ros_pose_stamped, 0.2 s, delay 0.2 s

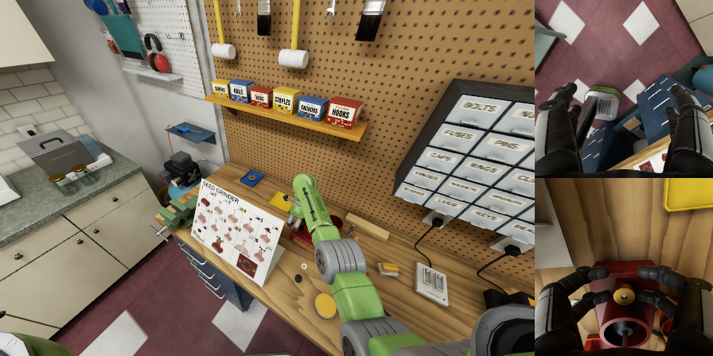R 613 -167 73, 0 0 -100, 78 -62 0, 33, tips 19 -25 131, 18 25 131, -18 25 130, -18 -25 130. L 179 668 251, 0 0 -100, 99 15 0, 126, tips 18 74 147, 18 -74 147, -18 -74 147, -18 74 147. Base. Head -2 42. Camera 117 -1 805, 75 -3 -66, -4 -100 0
right_pose: {position: {x: 0.6129, y: -0.1671, z: 0.0734}, orientation: {x: -0.901, y: -0.433, z: 0.001, w: 0.001}}
right_gripper: {position: 0.0334}
right_thumb: {thumb_x: 0.0189, thumb_y: -0.0246, thumb_z: 0.1305}
right_index: {index_x: 0.0184, index_y: 0.0248, index_z: 0.1307}
right_middle: {middle_x: -0.0184, middle_y: 0.0249, middle_z: 0.1305}
right_ring: {ring_x: -0.0184, ring_y: -0.0250, ring_z: 0.1303}
left_pose: {position: {x: 0.1794, y: 0.6685, z: 0.2506}, orientation: {x: 0.650, y: 0.760, z: 0.000, w: 0.000}}
left_gripper: {position: 0.1261}
left_thumb: {thumb_x: 0.0184, thumb_y: 0.0740, thumb_z: 0.1466}
left_index: {index_x: 0.0184, index_y: -0.0741, index_z: 0.1465}
left_middle: {middle_x: -0.0184, middle_y: -0.0741, middle_z: 0.1465}
left_ring: {ring_x: -0.0184, ring_y: 0.0741, ring_z: 0.1465}
base: {forward: 0.0000, left: 0.0000, turn_left: 0.000}
head: {pan: -0.041, tilt: 0.725}

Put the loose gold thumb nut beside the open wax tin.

right_pose: {position: {x: 0.6140, y: -0.1661, z: 0.0728}, orientation: {x: -0.903, y: -0.429, z: 0.001, w: 0.000}}
right_gripper: {position: 0.0213}
right_thumb: {thumb_x: 0.0189, thumb_y: -0.0196, thumb_z: 0.1305}
right_index: {index_x: 0.0184, index_y: 0.0175, index_z: 0.1307}
right_middle: {middle_x: -0.0184, middle_y: 0.0171, middle_z: 0.1305}
right_ring: {ring_x: -0.0184, ring_y: -0.0176, ring_z: 0.1304}
left_pose: {position: {x: 0.1796, y: 0.6682, z: 0.2507}, orientation: {x: 0.650, y: 0.760, z: 0.000, w: 0.000}}
